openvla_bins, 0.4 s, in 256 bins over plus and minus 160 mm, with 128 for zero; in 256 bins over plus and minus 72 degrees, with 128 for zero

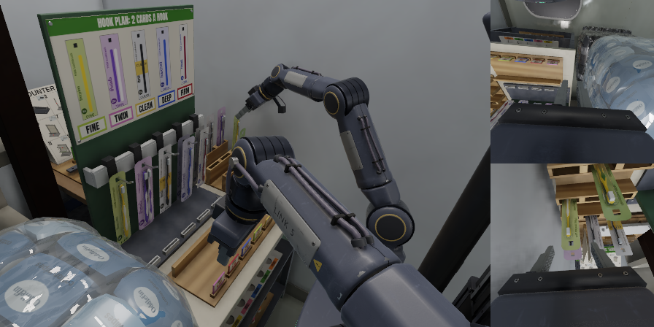R -4 -201 1190, -61 44 66, -49 45 -75, 72. L -32 164 555, -25 76 60, -50 43 -75, 17. Base. Camera 721, 8 -84 -54

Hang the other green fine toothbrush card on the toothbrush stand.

111 142 148 128 129 128 131 128 128 128 128 128 128 39 128 128 128
